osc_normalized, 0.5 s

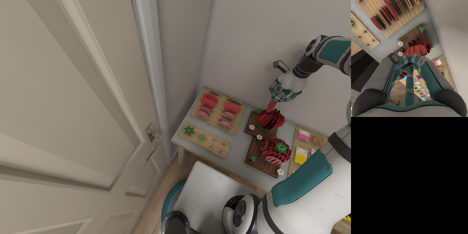R 605 8 273, -1 0 -100, 5 -100 0, 8, tips 0 -11 146, 9 -3 148, 7 11 147, -7 11 147, -10 -3 147. Base. Camera 1 219 831, 44 24 -87, 48 -88 0

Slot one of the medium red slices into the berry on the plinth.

[0.056, -0.117, -0.051, -0.010, -0.005, -0.075, 1.00, 0.000, 0.000, 0.000, 0.007, 0.000, -0.005, 0.000, 0.000, 0.000, 0.000, 0.000, 0.000, -0.007, 0.000, -0.001, 0.000, 0.000, 0.000]
